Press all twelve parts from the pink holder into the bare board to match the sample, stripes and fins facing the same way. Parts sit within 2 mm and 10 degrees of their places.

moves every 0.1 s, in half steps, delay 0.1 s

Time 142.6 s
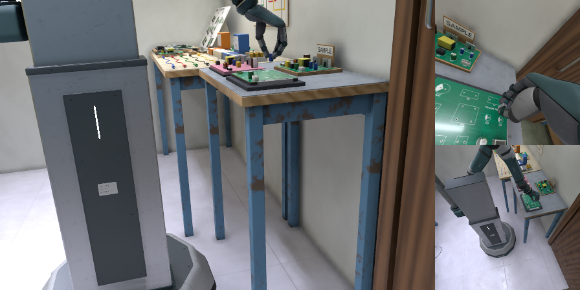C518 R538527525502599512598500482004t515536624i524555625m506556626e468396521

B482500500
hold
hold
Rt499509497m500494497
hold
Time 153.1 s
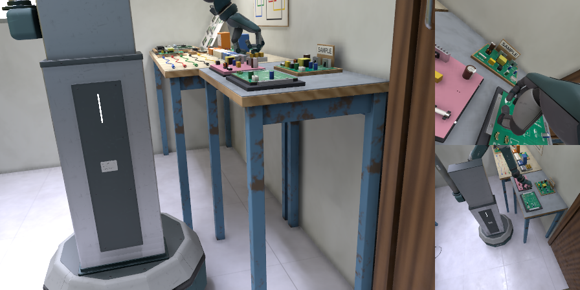C518 R523531573500600500600500503005t517533606i518561608m506543574e459398568

R457500558500486500500
R453500566500482500500
R453502566500482500500
R461510557500484500500
R470522545500488500500
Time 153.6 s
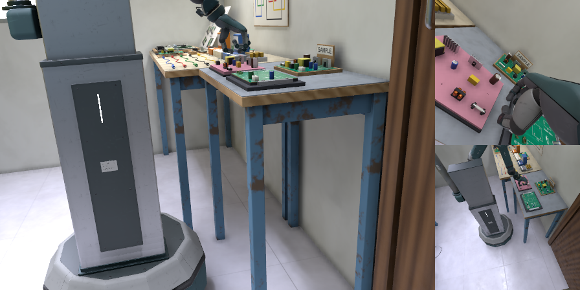C518 R512532588501600499599500517005t517533606i518561608m506543574e456396576

R482540527
R494552511
R499552504
R500542502
R500528500500500500500
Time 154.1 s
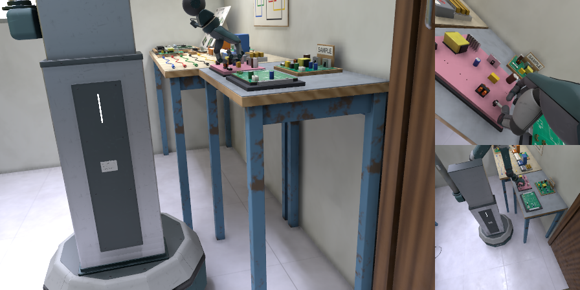C518 R509543592500600500598500521005t517533606i518561608m506543574e464404579

R500516500
R500508500
hold
hold
hold
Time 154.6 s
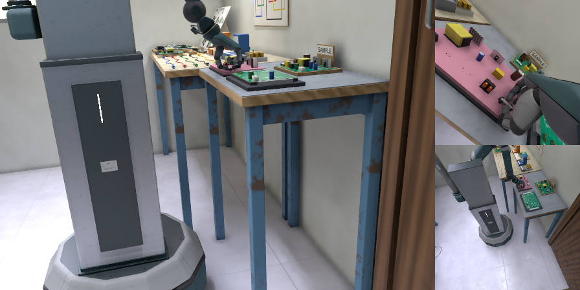C518 R509546592500600500598500521005t517533606i518561608m506543574e466406580

hold
R498500500t500505500i500495500
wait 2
Ri501495500
Ri500495500
Rt500496500i500499500
